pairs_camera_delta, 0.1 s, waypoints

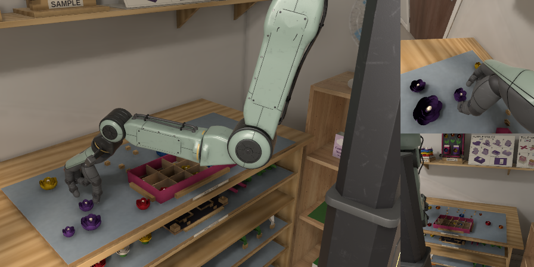R -326 175 1077, 1 91 41, -90 -18 41, 32, tips 19 21 149, 20 91 150, 8 52 90, -13 49 79. Base. Camera 1506, 0 -91 -41

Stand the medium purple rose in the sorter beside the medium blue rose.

position x=-1 y=+15 z=+3 rotation rx=+0.2 ry=-0.4 rz=-0.2 grip=-1 thumb thumb_x=+0 thumb_y=+0 thumb_z=+0 index index_x=+0 index_y=+0 index_z=+0 middle middle_x=-1 middle_y=+0 middle_z=+0 ring ring_x=+0 ring_y=+0 ring_z=-1 | base forward=+1 left=+0 turn_left=+0.0
